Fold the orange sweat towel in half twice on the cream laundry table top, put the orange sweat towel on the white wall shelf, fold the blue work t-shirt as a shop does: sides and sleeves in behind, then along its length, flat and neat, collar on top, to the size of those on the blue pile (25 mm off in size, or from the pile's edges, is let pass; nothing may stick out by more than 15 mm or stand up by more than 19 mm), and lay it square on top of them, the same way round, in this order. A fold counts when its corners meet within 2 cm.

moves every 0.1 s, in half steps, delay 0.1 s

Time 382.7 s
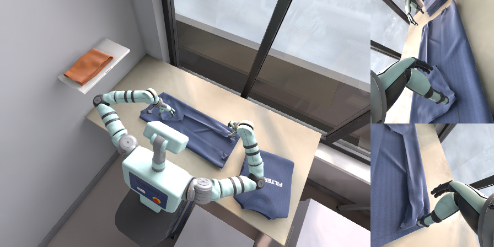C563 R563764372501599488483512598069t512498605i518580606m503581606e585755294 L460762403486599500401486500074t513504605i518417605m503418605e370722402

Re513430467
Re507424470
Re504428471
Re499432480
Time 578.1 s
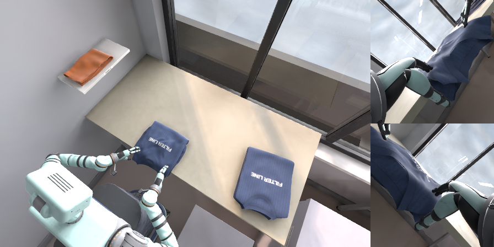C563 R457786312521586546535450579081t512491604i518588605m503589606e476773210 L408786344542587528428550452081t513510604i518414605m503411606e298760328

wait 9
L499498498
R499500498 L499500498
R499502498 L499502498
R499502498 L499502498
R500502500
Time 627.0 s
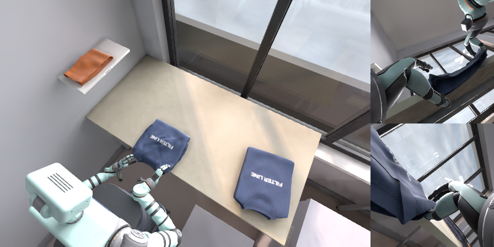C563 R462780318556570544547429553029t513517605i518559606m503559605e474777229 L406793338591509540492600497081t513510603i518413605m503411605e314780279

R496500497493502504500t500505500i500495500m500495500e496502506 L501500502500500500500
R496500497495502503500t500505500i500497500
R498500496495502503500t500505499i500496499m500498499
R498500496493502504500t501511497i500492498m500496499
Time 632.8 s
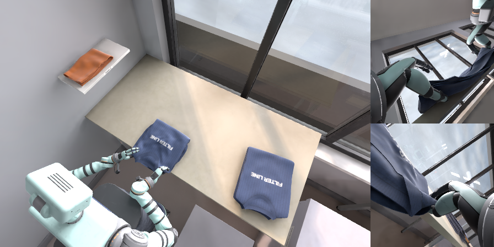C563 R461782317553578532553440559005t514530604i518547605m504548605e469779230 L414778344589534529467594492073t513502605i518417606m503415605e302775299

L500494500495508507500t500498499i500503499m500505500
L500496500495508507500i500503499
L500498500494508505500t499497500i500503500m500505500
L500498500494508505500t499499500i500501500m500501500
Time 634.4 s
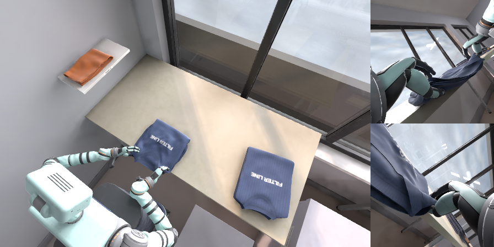C563 R461782317553578532553440559005t514530604i518547605m504548605e469779230 L413780344585553499448582476040t513488605i517436605m503435605e295762322

L497500499491506504500t500496500i500505500m500505500
L497498499493504504500t500496500m500505500
L499498498493504504500t500495500i500504500m500505500
L499500498493506504500t500495500m500504500
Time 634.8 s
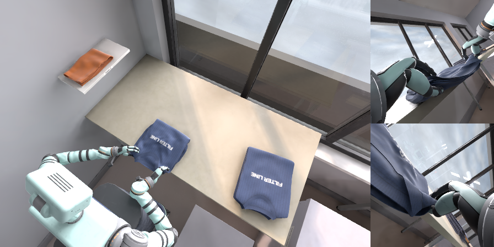C563 R461782317553578532553440559005t514530604i518547605m504548605e469779230 L412781344583556492444579473029t513483605i517442605m503441605e295759326

L497500499491506504500t500495500i500504500m500505500
L497500499491504504500t500495500
L499500498493504504500t499495500i500505500m500504500
L499500498494506505500t499495500
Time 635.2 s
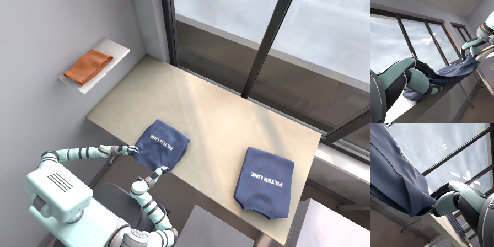C563 R461782317553578532553440559005t514530604i518547605m504548605e469779230 L412782344580558485441575470018t513477605i517447605m503447605e295755331

L499500498494506505500t500497499
L497500499493504504500t501490497i500506498m500505498
L497498499493504504500t501485495i500510497m500507498
L497500499493504504500t501485495i500510496
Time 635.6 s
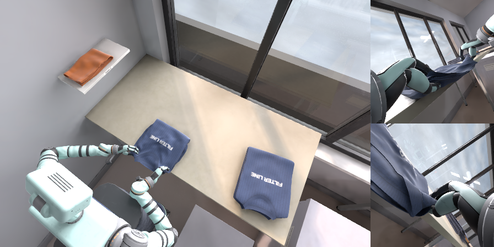C563 R461782317553578532553440559005t514530604i518547605m504548605e469779230 L412782344578559479438572469008t513471603i517451605m503449605e295752334

L496500497493504504500t501488496m500505498
Lm500506498
L499498498t501487496
hold
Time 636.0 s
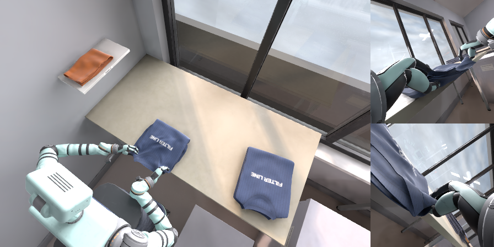C563 R461782317553578532553440559005t514530604i518547605m504548605e469779230 L411783344576560476436569467006t513469604i518452604m503450605e295750337

L501498497i499508497
Lt501487495m501507497
Li499509497
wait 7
L501498497
L503498496500502500500
hold
hold
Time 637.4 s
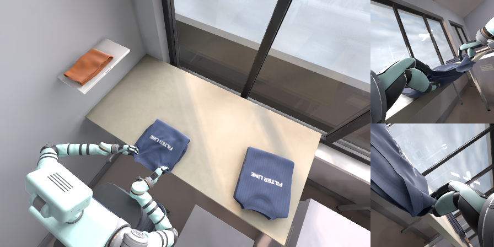C563 R461782317553578532553440559005t514530604i518547605m504548605e469779230 L412783344576559475435569468005t513470604i518453605m504450605e296750337

hold
R504482503498500501500 L501480502
R505466506497500504500 L504464504499500503500
R506458508m500495498 L505458506
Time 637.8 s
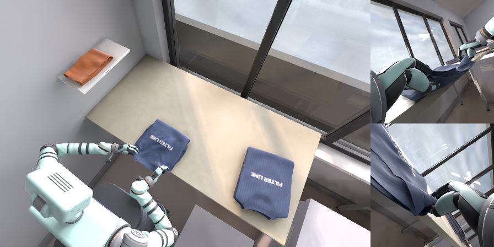C563 R461779318552579531554441560004t514531604i519547605m504548605e468779232 L412779345576560475435569468005t513469604i518452605m504452605e296747339

R507456510498500501500e500498527 L506458508498500501500
R507454510e502496530 L510454511
R510452511 L511452513
R512450514 L512448514
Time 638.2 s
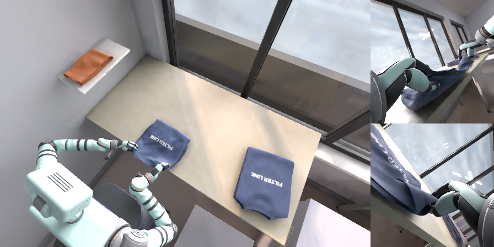C563 R463771320552580530554442561004t514531604i519547605m503548605e468779236 L413771347575560474434568467005t513469604i518452605m504452605e296744342

R512448516 L513446518
R516444519502502499500 L516444523
R517442521504502498500e504488545 L519442529502500499500
R518440522504500498500 L521440530t501486495
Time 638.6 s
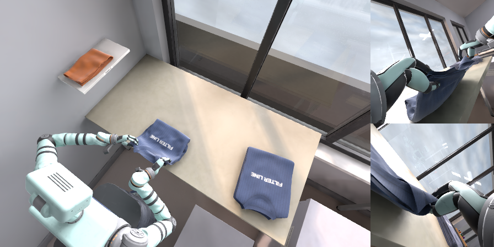C563 R466759324552580530555442560004t514531604i519547605m503548605e466778244 L417759352575560474434568467005t513469604i518452605m504452605e297737347

R521438523503500496500 L522438531504500498500
R520438521 L521438530
R517438521504500498500 L521438528504500498500
R516438519505500497500e510476547 L519438524503500496500
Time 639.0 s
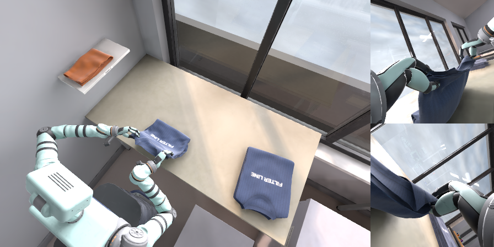C563 R470746330553579531554440559004t514531604i519547605m503548605e466775255 L422746360576560475435569469005t513469604i518452605m504452605e302727354

R515440517505500497500e512474543 L515440521503498496500
R513444513505500497500e508476538 L514442515505498497500
R512446510505500497500e506476535 L511442513505500497500
R511448508504500496500 L510446511505500497500
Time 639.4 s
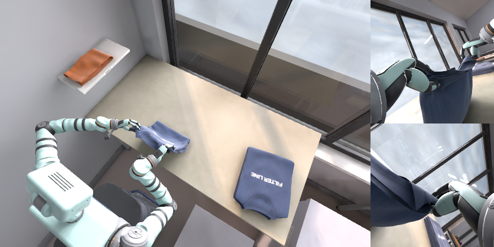C563 R473734334554577534553437557004t514531604i519547605m503548605e467769264 L425734365577559477437572470005t513469604i518452605m504452605e305718358

R509450509504500496500 L510446511505500497500
R509450509507500496500 L510446511507500496500
R508450507509500496500 L509448509506500495500
R510450506508500494500 L508448507508500494500
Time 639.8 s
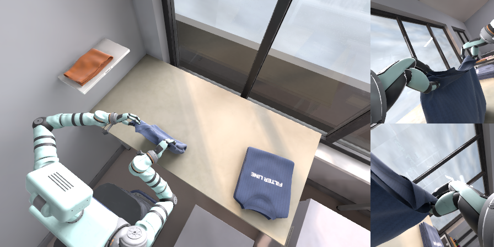C563 R475722337557573538551433554004t514531604i519547605m503548605e468763273 L427721368579558480439575474005t514469604i518452605m504452605e307709360

R508452507508500494500e520472521 L507448505509500496500
R507454505511500495500e522472518 L505450506509500496500
R508454503511500495500 L505450506510500493500
R507454501510500493500 L506450504510500493500
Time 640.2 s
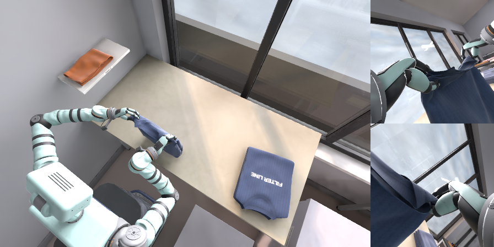C563 R477712340560568542548427549004t514531603i519547605m503548605e471758278 L429711370581556483442579479004t514469604i518452605m504452605e308703360

R505456502510500493500 L504452500510500493500
R503456501512498492500 L502452499510498493500
R502460499512498492500 L502454499510498493500
R503476496507500496500 L501472497507500496500
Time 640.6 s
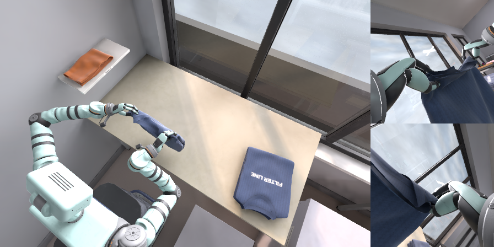C563 R478704341563562547544422545004t514531603i519547605m503548605e473754280 L429702371584553487446582484004t514469604i518452605m504452605e309701361

R503490496
L500496496i499510496m500505498
hold
hold
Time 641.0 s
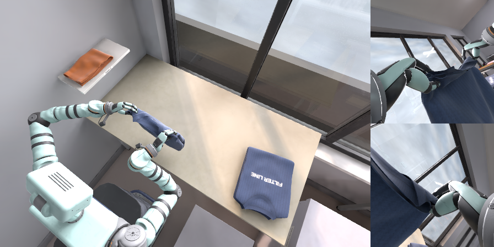C563 R478702341563561548543421543004t514531603i519547605m503548605e474753281 L429700371584552488446583486004t514469604i517452605m504453605e309699360

hold
R500496496
L501496497
R500496496
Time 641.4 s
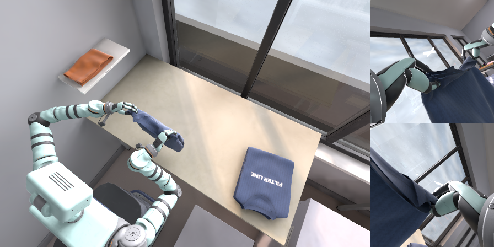C563 R478702341563561548543421543004t514531603i519547605m503548605e474753281 L429700371584552488446583486004t514469604i517452605m503453605e309700360

hold
hold
hold
hold
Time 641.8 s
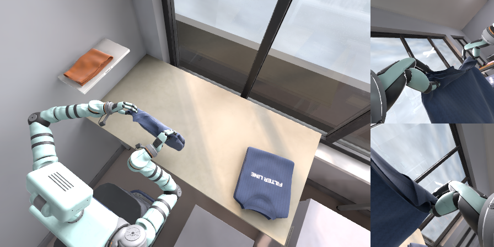C563 R478702341563561548543421543004t514531603i519547605m503548605e474753281 L430700371584552488446583486004t514469604i517452605m503453605e309699361

hold
hold
hold
R503498496 L502496495
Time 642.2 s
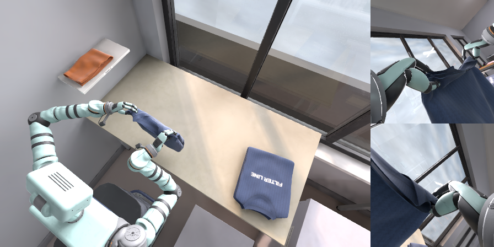C563 R478702341563561548543421543004t514531603i519547605m503548605e474753281 L430700371584552488446583486004t514469604i517452605m503453605e309699361

R507496496 L504496496
R513494498500498500500 L509496496500498500500
R515494499500496500500e524492490 L513494496500496500500
R521496501500496500500 L517494494500496500500
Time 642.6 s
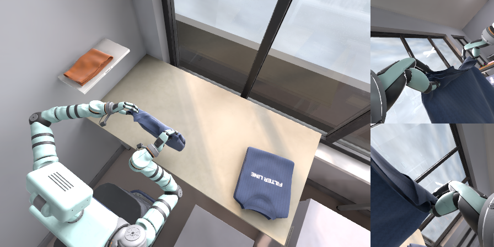C563 R480702341563561549543421544004t514531603i519547605m503548605e475752280 L431700371584552489446583485004t514469604i517452605m503453605e310700361

R526494503500494500500 L521494492500494500500
R530492503500494500500 L523492493502494499500
R535492503500494500500 L527490491502494499500
R540492505502492499500 L531490491500492500500
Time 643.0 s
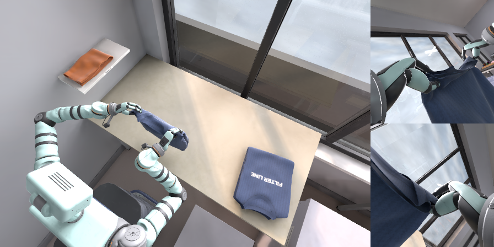C563 R486701342561561551541421546004t514531603i519547605m503548605e481751277 L436699371585552493447583484004t514469604i517452605m503453605e314703363

R543490505502492499500 L533490490500492500500
R545490505501492502500 L536490491500490500500
R546490506500490500500e544482467 L538490490502490499500
R549490509502490499500e548478463 L539490489502490499500
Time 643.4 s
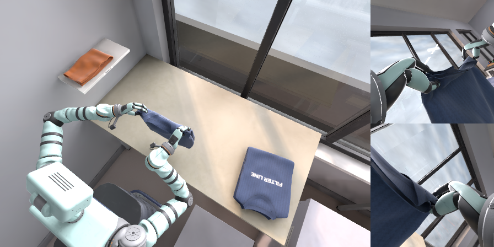C563 R497699345557561555538421549004t514531603i519547605m503548605e491747270 L445697369585553499448583480004t514469604i517452605m503453605e324708366

R553490507502490499500 L541488488500490500500
R554490509500488500500 L544488489500488500500
R554488509500488500500 L546488488500488500500
R555488508502488499500 L546488488502488499500e560510504
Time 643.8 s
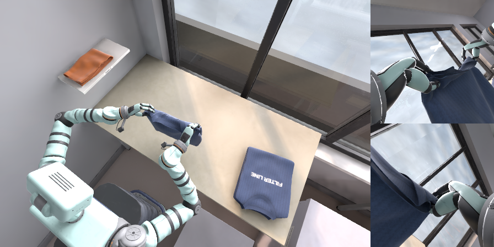C563 R507698348553561559534421551004t514531603i519547605m503548605e498743264 L453696368585553505450583476004t514469604i517452605m503453605e332711368

R556488510502488499500 L546488488502488499500
R556488510500488500500 L547488488500488500500
R557486512500488500500 L548488489500488500500
R555486513502488499500 L548488489502488499500
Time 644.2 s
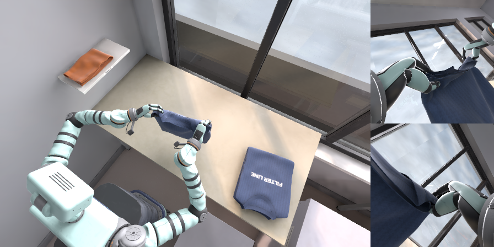C563 R520696350547561563529421554004t514531603i519547605m503548605e505738257 L465694366584553512452583471004t514469604i517452605m503453605e345713368

R555488513502488499500 L547488488501488497500
R555490513500488500500 L547488488499488498500
R553488512500488500500 L548488489500488500500
R551488513502488499500 L548488489502488499500
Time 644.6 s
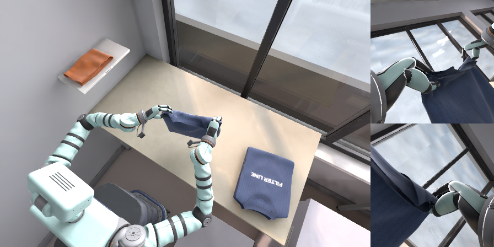C563 R533694354541561567525421556004t514531603i519547605m503548605e509732253 L476692365583553520455583467004t513469604i517452605m503453605e360715366

R549490513502488499500 L546488488502488499500e559494480
R548488512500488500500 L542488490500488500500
R546488511500488500500 L542488490500488500500
R543488510502490499500 L540490491502490499500
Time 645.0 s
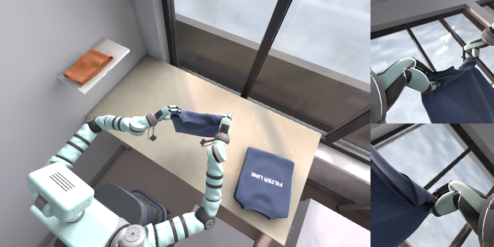C563 R544692357535561571520421558004t515532603i519547605m503548605e512724251 L487690363581553527458583464004t513469604i517452605m503453605e373713361

R541488511502492499500 L538490492502490499500
R537490511500492500500 L536490491500490500500
R533490508499492498500 L532490493499492498500
R530488507499492498500 L530490492501492497500
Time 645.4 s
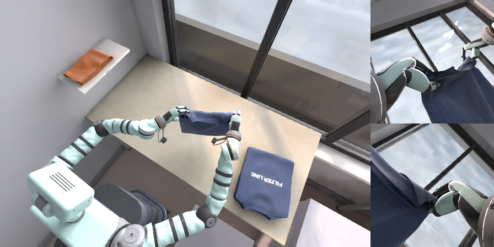C563 R554691360530561574516421559004t515532603i519547605m503548605e513717253 L497689362578553533461583461004t513469604i517452605m503453605e384712355

R528490506500494500500 L528490493502492499500e532486475
R525490505500494500500 L524490495500494500500e527484478
R521492505 L520490495500496500500e524486481
R513492504502496499500 L513494496500496500500e521490483
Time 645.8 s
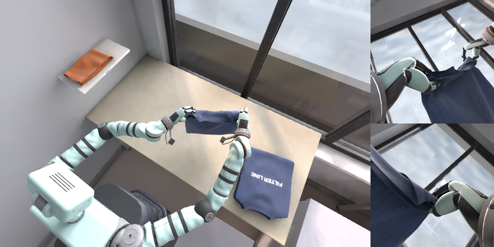C563 R561690362526561575512421560004t515532603i519547605m503548605e512712258 L503688361577552537463583459004t513469604i517452605m503453605e391710350

R509494504 L511494495500496500500
R504494500 L505492497
R499494498499498498500 L501494497
R497494499
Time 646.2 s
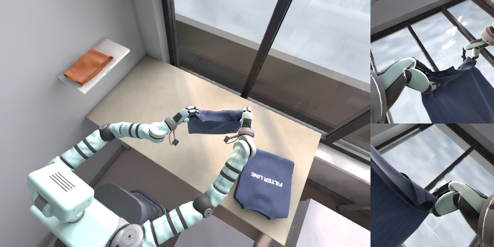C563 R564690363524561576511421560003t515532603i519547605m503548605e510710263 L506687360576553538463583458004t513469604i517452605m503453605e394708347

R495496498500500500500
hold
L496496497
hold
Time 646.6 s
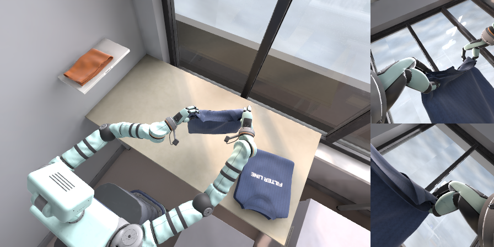C563 R564689363524561576510421560003t515532603i519547605m503548605e510709263 L506687360576553538463583458004t513469604i517452605m503453605e395708347

hold
R493494499 L493496499
R490494498 L491494500
R490494498
hold
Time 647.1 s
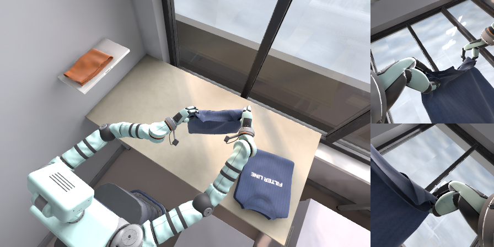C563 R564689363524561576510421560003t515532603i519547605m503548605e510709263 L506687360576553538463583458004t513469604i517452605m503453605e394708347

hold
hold
hold
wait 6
B503500500
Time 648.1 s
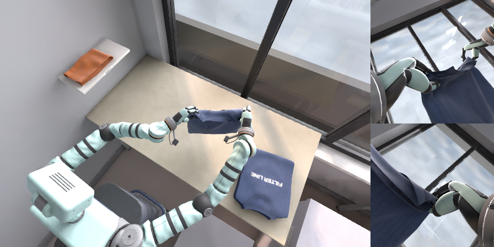C563 R563689363524561576511421560003t515532603i519547605m503548605e510709263 L506687360576553538463583458004t513469604i517452605m503453605e394708347

B513499500
B527498500
B538498499
B544498499
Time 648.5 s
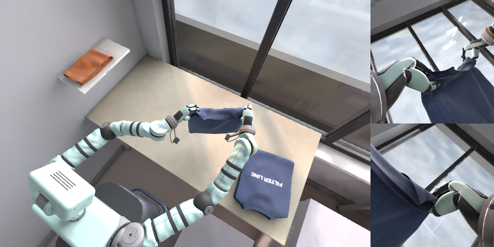C563 R567688368524560576510421560003t515532603i519547605m503548605e516709272 L510686365576552539464584459004t513469604i517452605m503453605e401708356

B545497500
B540497500
B531498500
B518499500
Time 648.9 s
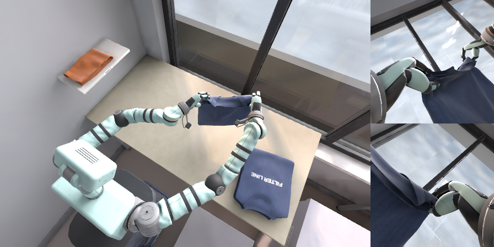C563 R579691385524561575511421561003t515532603i519547605m503548605e524709283 L522688382576553538463583458004t513469604i517452605m503453605e409708367

B507499497
B505498487
B510496472
L504502503500498500500 B516493457
